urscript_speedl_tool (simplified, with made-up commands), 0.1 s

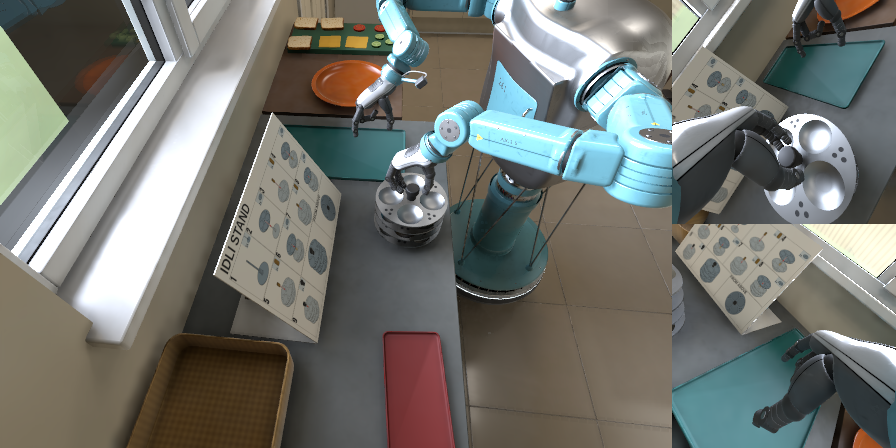R 74 704 858, 3 99 -17, -98 -1 -21, 52, tips 18 -4 123, 21 93 125, 6 34 76. L 153 662 598, 18 98 -9, 88 -20 -43, 40, tips 16 -19 124, 24 -74 125, 6 -74 126. Base. Camera 810, -3 80 60, 100 3 0

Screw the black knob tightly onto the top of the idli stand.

right: speedl(in_tool([0.000, 0.000, 0.000, 0.00, 0.00, 0.00]), a=5)
right: rq_move(118)
right: set_thumb([0.000, 0.000, 0.000])
right: set_index([0.000, 0.000, 0.000])
right: set_middle([0.000, 0.000, 0.000])
left: speedl(in_tool([0.000, 0.000, 0.000, 0.01, 0.40, -1.83]), a=5)
left: rq_move(149)
left: set_thumb([0.000, 0.000, 0.000])
left: set_index([0.000, 0.000, 0.000])
left: set_middle([0.000, 0.000, 0.000])
set_base([0.000, 0.000, 0.00])
